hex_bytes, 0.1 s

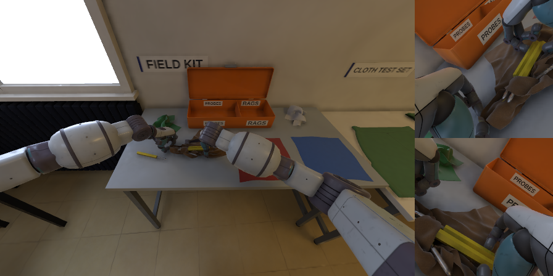R -9 626 537, -1 100 0, -4 0 100, 14, tips 24 33 133, 26 81 135, 8 54 93. L -207 623 549, 0 100 0, -48 0 -88, 2, tips 24 -41 133, 27 -71 135, 9 -56 79. Base. Head 0 45. Camera 1448, 0 71 71, 100 0 0

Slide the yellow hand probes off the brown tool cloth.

800800800800800800E0A8008008007FB80C7FB8008037F1800800800800800800FEF800800800800800800800800800800800800800800
